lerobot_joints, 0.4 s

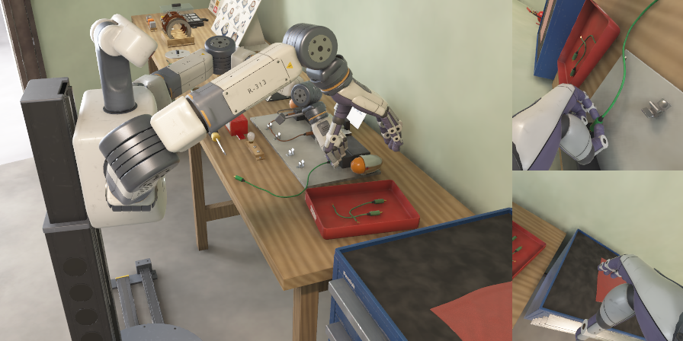R joints -7 129 33 86 119 -76 17, 502 -397 357, 0 0 -100, 100 0 0, 96, tips 15 -12 123, 21 106 124, 4 106 125, -13 107 122, -28 104 102. L joints 103 40 -109 91 108 -41 -46, 624 116 13, 35 9 -93, -11 99 5, 2, tips 18 -34 106, 19 -57 107, 7 -45 63, -10 -43 57, -22 -41 51. Torso joints 596. Base. Camera 167 -1274 839, 14 85 -50, 99 -17 -2
{"right_j1.pos": -7.1, "right_j2.pos": 128.5, "right_j3.pos": 32.8, "right_j4.pos": 85.7, "right_j5.pos": 118.8, "right_j6.pos": -75.8, "right_j7.pos": 16.6, "right_grip.pos": 100, "right_thumb_x.pos": 14.9, "right_thumb_y.pos": -12.0, "right_thumb_z.pos": 123.1, "right_index_x.pos": 21.1, "right_index_y.pos": 105.6, "right_index_z.pos": 124.2, "right_middle_x.pos": 3.9, "right_middle_y.pos": 106.3, "right_middle_z.pos": 125.3, "right_ring_x.pos": -12.6, "right_ring_y.pos": 106.7, "right_ring_z.pos": 121.6, "right_little_x.pos": -28.1, "right_little_y.pos": 104.4, "right_little_z.pos": 102.2, "left_j1.pos": 103.0, "left_j2.pos": 39.9, "left_j3.pos": -109.2, "left_j4.pos": 91.4, "left_j5.pos": 107.7, "left_j6.pos": -40.6, "left_j7.pos": -46.4, "left_grip.pos": 2, "left_thumb_x.pos": 17.9, "left_thumb_y.pos": -33.9, "left_thumb_z.pos": 106.3, "left_index_x.pos": 18.6, "left_index_y.pos": -56.7, "left_index_z.pos": 107.3, "left_middle_x.pos": 6.8, "left_middle_y.pos": -45.4, "left_middle_z.pos": 62.8, "left_ring_x.pos": -10.0, "left_ring_y.pos": -43.1, "left_ring_z.pos": 56.7, "left_little_x.pos": -21.8, "left_little_y.pos": -41.5, "left_little_z.pos": 50.9, "t1.pos": 596.2, "forward.pos": 0.0, "left.pos": 0.0, "turn_left.pos": 0.0}

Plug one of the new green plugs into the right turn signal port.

{"right_j1.pos": -7.2, "right_j2.pos": 128.6, "right_j3.pos": 32.8, "right_j4.pos": 85.6, "right_j5.pos": 118.9, "right_j6.pos": -75.7, "right_j7.pos": 16.6, "right_grip.pos": 100, "right_thumb_x.pos": 14.9, "right_thumb_y.pos": -12.0, "right_thumb_z.pos": 123.1, "right_index_x.pos": 21.1, "right_index_y.pos": 105.6, "right_index_z.pos": 124.3, "right_middle_x.pos": 3.9, "right_middle_y.pos": 106.3, "right_middle_z.pos": 125.3, "right_ring_x.pos": -12.6, "right_ring_y.pos": 106.7, "right_ring_z.pos": 121.6, "right_little_x.pos": -28.1, "right_little_y.pos": 104.4, "right_little_z.pos": 102.2, "left_j1.pos": 102.5, "left_j2.pos": 39.8, "left_j3.pos": -108.7, "left_j4.pos": 90.4, "left_j5.pos": 108.4, "left_j6.pos": -41.2, "left_j7.pos": -48.2, "left_grip.pos": 0, "left_thumb_x.pos": 18.2, "left_thumb_y.pos": -41.0, "left_thumb_z.pos": 103.2, "left_index_x.pos": 20.5, "left_index_y.pos": -49.3, "left_index_z.pos": 103.3, "left_middle_x.pos": 6.8, "left_middle_y.pos": -45.5, "left_middle_z.pos": 62.8, "left_ring_x.pos": -10.0, "left_ring_y.pos": -43.2, "left_ring_z.pos": 55.7, "left_little_x.pos": -21.3, "left_little_y.pos": -41.1, "left_little_z.pos": 51.6, "t1.pos": 596.2, "forward.pos": 0.1, "left.pos": -0.1, "turn_left.pos": 0.0}
